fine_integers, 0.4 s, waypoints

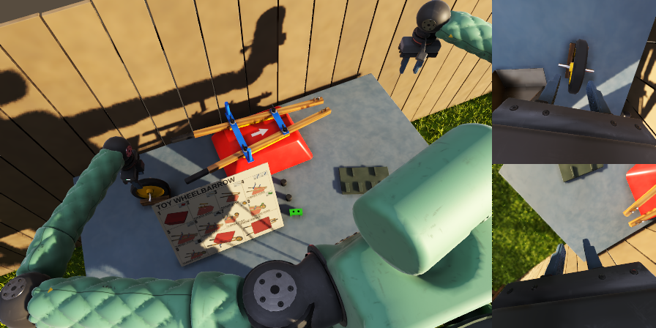R 637 -481 401, 0 0 -100, 42 91 0, 34. L 718 530 189, 0 0 -100, 97 -26 0, 50. Base. Camera -5 283 1303, 49 -11 -87, -35 -93 -8
63702,-48062,40090,-6808,-30657,-27,3394,71807,53006,18909,24867,19120,-26,4968,0,0,0

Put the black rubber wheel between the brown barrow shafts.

63696,-48067,40084,-6808,-30661,-12,3394,72490,52266,13849,24537,19663,-5,4968,0,3,-3
